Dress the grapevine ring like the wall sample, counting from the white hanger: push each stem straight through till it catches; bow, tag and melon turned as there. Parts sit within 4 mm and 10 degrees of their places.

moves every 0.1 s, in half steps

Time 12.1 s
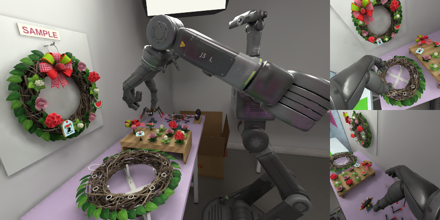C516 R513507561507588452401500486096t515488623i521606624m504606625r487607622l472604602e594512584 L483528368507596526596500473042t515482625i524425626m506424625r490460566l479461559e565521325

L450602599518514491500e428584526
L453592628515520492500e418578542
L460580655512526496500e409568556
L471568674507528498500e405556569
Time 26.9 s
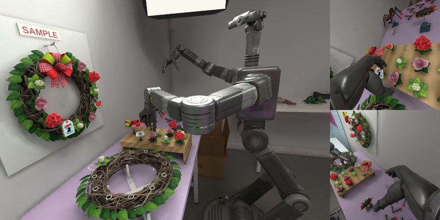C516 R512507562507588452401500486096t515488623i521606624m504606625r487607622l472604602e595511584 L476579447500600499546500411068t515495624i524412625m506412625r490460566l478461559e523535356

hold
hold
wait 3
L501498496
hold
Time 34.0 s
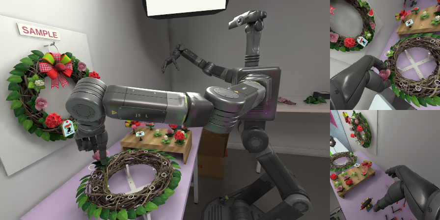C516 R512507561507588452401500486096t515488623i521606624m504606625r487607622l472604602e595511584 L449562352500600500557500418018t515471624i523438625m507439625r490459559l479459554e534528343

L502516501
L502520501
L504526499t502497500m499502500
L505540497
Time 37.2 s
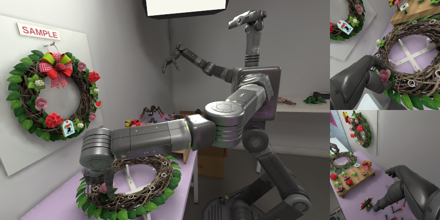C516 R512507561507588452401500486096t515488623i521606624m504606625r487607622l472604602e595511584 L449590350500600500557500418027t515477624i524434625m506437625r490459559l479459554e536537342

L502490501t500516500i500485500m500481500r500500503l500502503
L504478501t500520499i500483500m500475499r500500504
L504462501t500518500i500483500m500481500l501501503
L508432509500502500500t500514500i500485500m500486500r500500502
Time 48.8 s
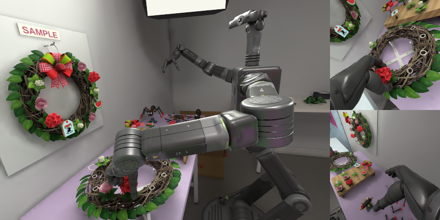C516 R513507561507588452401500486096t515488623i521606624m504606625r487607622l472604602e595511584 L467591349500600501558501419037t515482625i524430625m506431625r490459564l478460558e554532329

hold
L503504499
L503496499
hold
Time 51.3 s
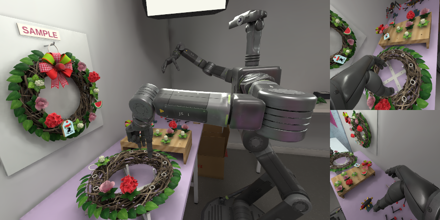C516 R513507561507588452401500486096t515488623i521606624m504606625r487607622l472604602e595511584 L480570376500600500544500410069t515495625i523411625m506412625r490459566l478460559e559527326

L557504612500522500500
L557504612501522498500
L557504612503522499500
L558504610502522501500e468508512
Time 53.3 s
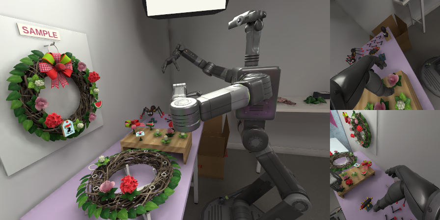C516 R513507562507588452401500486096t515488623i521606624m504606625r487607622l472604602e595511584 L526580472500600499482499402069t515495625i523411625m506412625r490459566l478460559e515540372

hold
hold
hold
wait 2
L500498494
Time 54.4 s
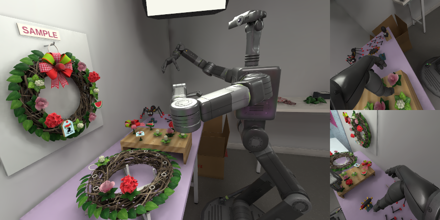C516 R512507562507588452401500486096t515488623i521606624m504606625r487607622l472604602e595511584 L526580472500600499483499402069t515495625i523412625m506412625r490459566l478460559e516540371

L501550496i500505500
L501562496t500496500i500505500m500505500
L501558496502498501500t500496500i500505500m500505500
L501540498i500505500m500505500
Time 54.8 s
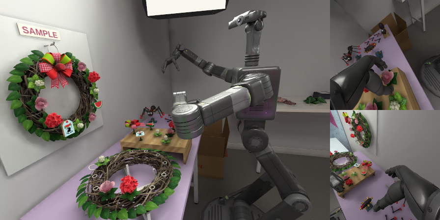C516 R512507562507588452401500486096t515488623i521606624m504606625r487607622l472604602e595511584 L526591471500600499483499401057t515490625i523419625m506419625r490459566l478460559e517546371

L501520498502500501500t500496500i500505500m500505500
Lt500496500i500505500m500505500
Lt500496500i500505500m500505500
Lt499496500i500505500m500505500
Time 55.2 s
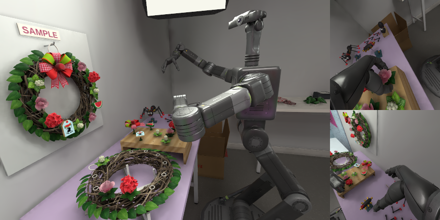C516 R512507562507588452401500486096t515488623i521606624m504606625r487607622l472604602e595511584 L526594471500600500483500401046t516486625i523425625m506425625r490459566l478460559e518547370

Lt499495500i500505500m500505500
Lt500495500i500505500m500505500
Lt500495500i500505500m500505500
Lt500495500i500505500m500505500
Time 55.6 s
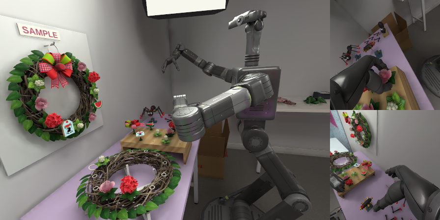C516 R512507562507588452401500486096t515488623i521606624m504606625r487607622l472604602e595511584 L526594471500600500483500401033t515480625i523432625m506432625r490459566l478460559e518547370

Lt500494500i500505500m500505500
Lt500494500i500505500m500505500
Lt500494500i500505500m500505500
Lt500499500i500500499m500505500
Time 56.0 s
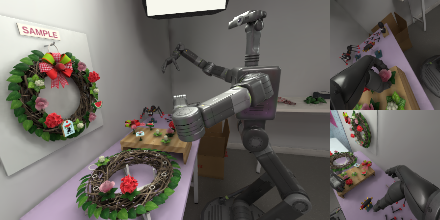C516 R512507562507588452401500486096t515488623i521606624m504606625r487607622l472604602e595511584 L526594472500600500483500401024t515475625i524436626m506438625r490459566l478460559e518547370

Li500499499m500505500
Lt501493498i500504499m500501499
Lt501489498i500505500m500501499r500500498l501500498
Lt500491498i500504500m500500499r500500497
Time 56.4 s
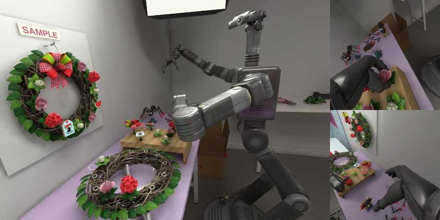C516 R512507562507588452401500486096t515488623i521606624m504606625r487607622l472604602e595511584 L526594471500600500483500401022t515475625i524437625m506440625r490459565l478460559e518547370

Lt500494499m500501499l500500497
L503490499i499504499m500502499r499500497
L503474499
L501448498
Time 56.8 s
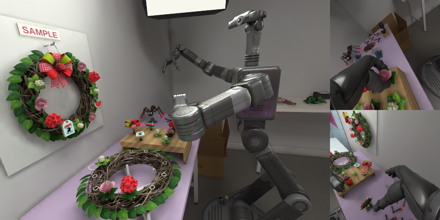C516 R512507562507588452401500486096t515488623i521606624m504606625r487607622l472604602e595511584 L526593472500600500483500401021t514473624i524437626m506439625r490459562l478460556e518547370

L501418496e489456502
L501396496e487442502
L501386498
L496388486500498500500t501494499i499504499r500499499l501499499
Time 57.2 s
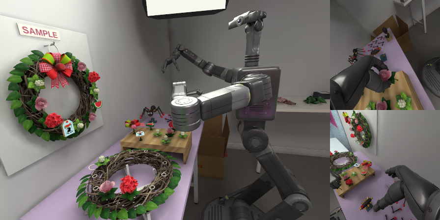C516 R512507562507588452401500486096t515488623i521606624m504606625r487607622l472604602e595511584 L526574471499600500483500401020t514473624i524437626m506440625r490459561l478460556e515537371

L489398465500496500500
L476420435
L467450411501496498500t502494499i500505499r500500499l500500499
L459476395499496497500
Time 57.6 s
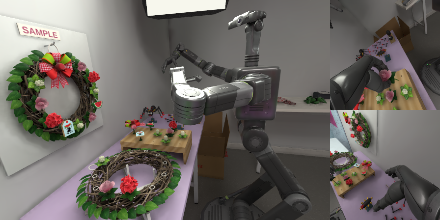C516 R513507562507588452401500486096t515488623i521606624m504606625r487607622l472604602e595511584 L522558461499600501485501401019t515473624i524437625m506440625r490459560l479459554e519530362

L457492390498494499500
L457500390498494499500e562498417
L458502393500494500500e567496419
L458502393500496500500e566496431
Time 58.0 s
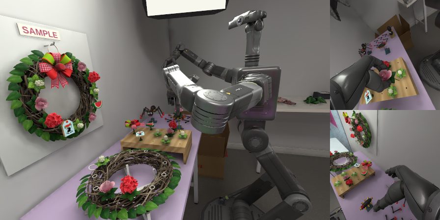C516 R512507562507588452401500486096t515488623i521606624m504606625r487607622l472604602e595511584 L513557440500600500489500401019t515473624i524438625m506440624r490459560l478460554e531530345

L458502393500496500500e565494440
L458500393498494499500
L458500393
L460502394498496499500
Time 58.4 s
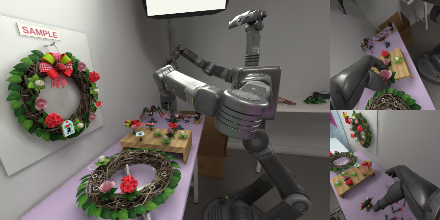C516 R512507561507588452401500486096t515488623i521606624m504606625r487607622l472604602e595511584 L505558419500600500493500400018t515472624i524438625m506441624r490459560l478460554e544529335

L458502393500496500500
L458504395499496502500
L459506397499496502500
L468510415
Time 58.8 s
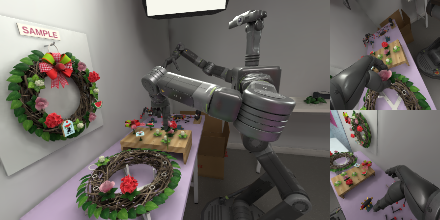C516 R512507561507588452401500486096t515488623i521606624m504606625r487607622l472604602e595511584 L498559400500600501495501400018t515472624i524438625m506441624r490459560l478460554e553528330

L478516440498498499500
L489514469
L498508489
hold
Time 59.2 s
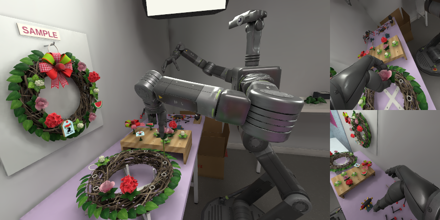C516 R512507561507588452401500486096t515488623i521606624m504606625r487607622l472604602e595511584 L494562389500600500496500400018t515472624i524438625m506441624r490459560l478460554e555528328

L501498503
hold
hold
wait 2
L503498503
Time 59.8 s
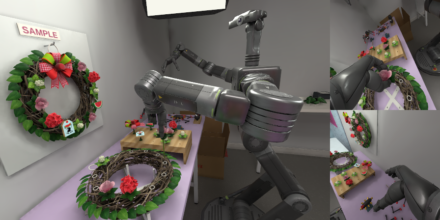C516 R512507561507588452401500486096t515488623i521606624m504606625r487607622l472604602e595511584 L494562389500600500496500400017t515472624i524438625m506441624r490459560l478460554e555528328

hold
hold
Lt500495499i499505499m500501500r500499499
hold
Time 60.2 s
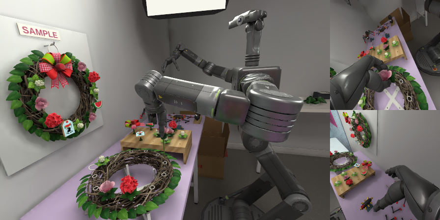C516 R512507561507588452401500486096t515488623i521606624m504606625r487607622l472604602e595511584 L494562390500600500496500400017t515472624i524439625m506441624r490459559l478460554e555528329

hold
L500506500
L499516502
L499530502
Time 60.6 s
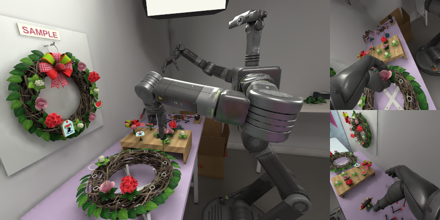C516 R512507561507588452401500486096t515488623i521606624m504606625r487607622l472604602e595511584 L494563390500600500496500400017t515472624i524439625m506441624r490458559l478460554e555528329

L502540501
L503550499
L502556501
L502564501
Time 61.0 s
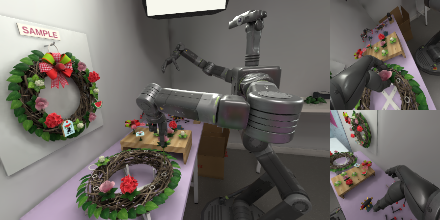C516 R512507561507588452401500486096t515488623i521606624m504606625r487607622l472604602e595511584 L494573390500600500496500400017t515472624i524439625m506441624r490458559l478460554e555529328

L502566501
L504562499
L504552501
L502540501
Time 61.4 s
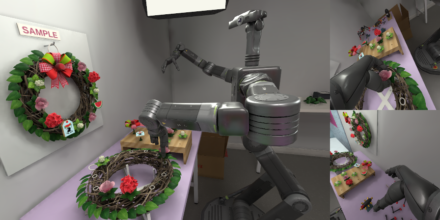C516 R512507561507588452401500486096t515488623i521606624m504606625r487607622l472604602e595511584 L494584390500600500496500400016t515472624i524439625m506441624r490458559l478460554e556530328

L502530501
L502522501
L502516501
L502510501t502494499m500501500
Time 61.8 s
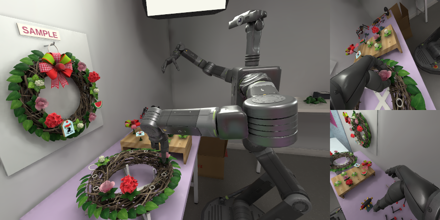C516 R512507561507588452401500486096t515488623i521606624m504606625r487607622l472604602e595511584 L494590390500600500496500400015t515471624i524440625m506442624r490458559l478460554e555531328

L502510501
L500512500
L501514498
L503514499
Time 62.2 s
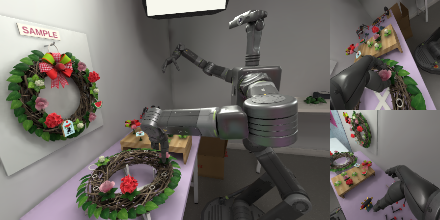C516 R513507561507588452401500486096t515488623i521606624m504606625r487607622l472604602e595511584 L494590390500600500496500400016t515471624i524440625m506441625r490458559l478460554e555531328

hold
L503506499
L503500499
hold
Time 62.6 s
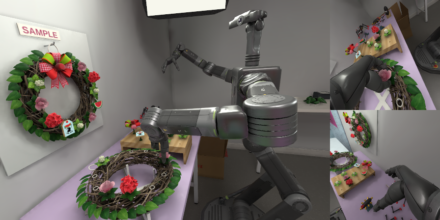C516 R513507562507588452401500486096t515488623i521606624m504606625r487607622l472604602e595511584 L494590390500600499496499400018t514473624i524439625m506441625r490458559l478460554e555531328

L503498499
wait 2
Lt501496499i499502499m500501499
L503496499t500499500i500501500m500501500
Lt500501500i500499500m500499500
L502494501t500502500i500499500m500498500
Lt500502500i500498500m500498500
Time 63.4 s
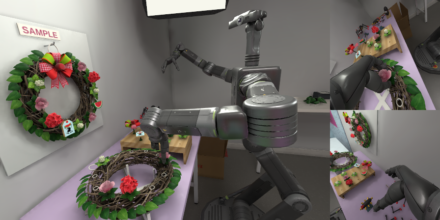C516 R512507561507588452401500486096t515488623i521606624m504606625r487607622l472604602e595511584 L494590390500600499496499400023t514475625i525437625m506439625r490458559l478460554e555531328

L502492501t500503500i500497500m500497500
Lt501508500i500490500m500488500r500500502l500500502
L502490501t501512499i500483499m500482499r500502503l500500503
L502476501t501511500i499483499m500484500r500502504
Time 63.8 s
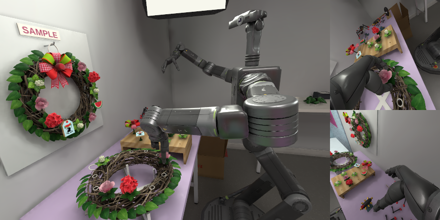C516 R512507561507588452401500486096t515488623i521606624m504606625r487607622l472604602e595511584 L494589390500600500496500400042t515483624i525426625m506427625r490459561l478460555e556531328

L501458503t500505500i499492500r500502503
L506432515m500497500r500500502l500500502
L516420533i500502500r500500502
L531436565i500501500
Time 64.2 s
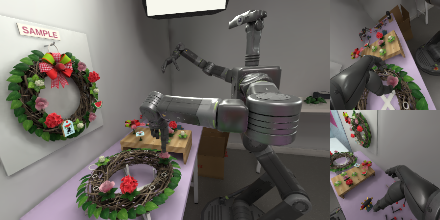C516 R512507561507588452401500486096t515488623i521606624m504606625r487607622l472604602e595511584 L496576394500600500496500400055t515488624i524419625m506418625r490460565l478460558e556530328

L542470594r500500502
L549502612l501501501e464506518
L549512616
L550516614
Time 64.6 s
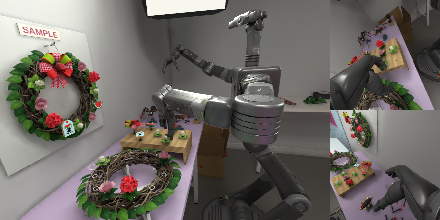C516 R512507561507588452401500486096t515488623i521606624m504606625r487607622l472604602e595511584 L504576416500600499496499400055t515488624i524418625m506418625r490460566l479461559e550531331

L551518612
L551518612
L551518612
L549518612502500501500
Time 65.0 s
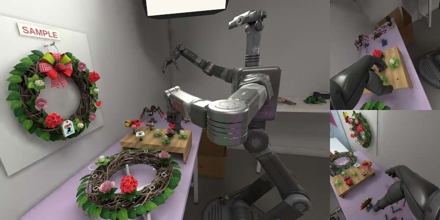C516 R512507561507588452401500486096t515488623i521606624m504606625r487607622l472604602e595511584 L514580438500600499496499400055t515488624i524418625m506418625r490460566l479461559e538536340

L547518605
L537516584e448516559
L526512555
L513506523
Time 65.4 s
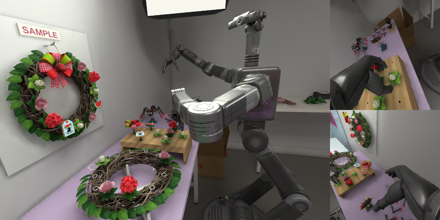C516 R512507562507588452401500486096t515488623i521606624m504606625r487607622l472604602e595511584 L519583453500600500496500400055t515488624i524418625m506418625r490460566l479461559e527539352

hold
hold
L501498498
hold
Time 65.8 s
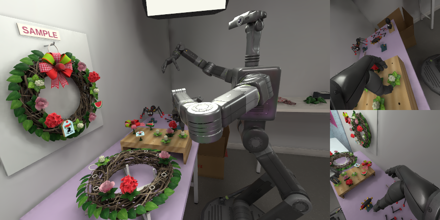C516 R513507562507588452401500486096t515488623i521606624m504606625r487607622l472604602e595511584 L520583453500600500496500400055t515488624i524418625m506418625r490460566l479461559e526540353

L500502500t500495500i500505500m500505500
L501512498
L503526497t500495500i500505500m500505500
L503542497t500496500i500505500m500505500
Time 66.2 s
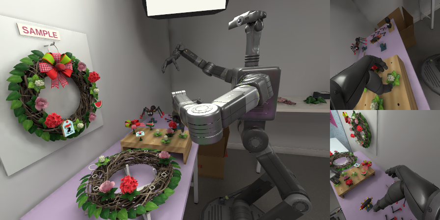C516 R512507562507588452401500486096t515488623i521606624m504606625r487607622l472604602e595511584 L520587454500600500496500400044t515483624i524424625m506424625r490460566l479461559e527541353

L503546497t500496500i500505500m500504500
L501536498502500501500t500496500i500505500m500504500
L501520498t500496500i500505500m500504500
L501508498t500496500i500505500m500504500
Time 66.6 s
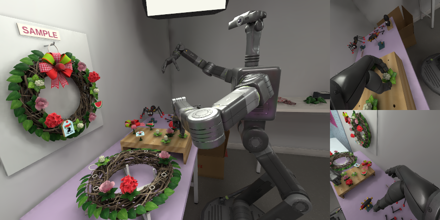C516 R512507562507588452401500486096t515488623i521606624m504606625r487607622l472604602e595511584 L520593454500600501496501400035t515479625i524430625m506429625r490460566l479461559e528544352

Lt500495500i500505500m500504500
Lt500495500i500505500m500504500
Lt500495500i500505500m500504500
Lt500495500i500505500m500504500
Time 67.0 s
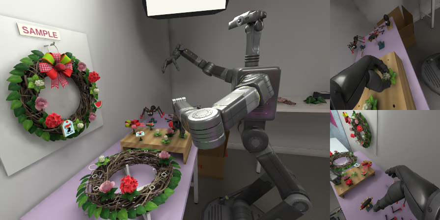C516 R512507562507588452401500486096t515488623i521606624m504606625r487607622l472604602e595511584 L520594454500600501496501400023t515473625i524436625m506434625r490460566l479461559e528544352

Lt500495500i500505500m500504500
Lt500495500i500505500m500504500
Lt500500499i500501500m500504501
Lm500504500
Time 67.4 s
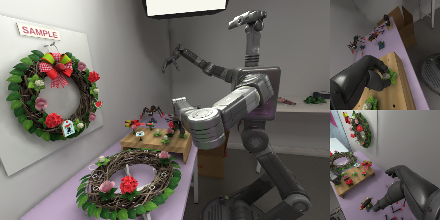C516 R512507562507588452401500486096t515488623i521606624m504606625r487607622l472604602e595511584 L520594454500600501496501400017t515471625i524439626m506439626r490460566l479461559e528544352

Lm500505500
Lt500493499i499504499m500501499
Lt500491499i499505499r500500497l500500498
Lt500493499i499503499
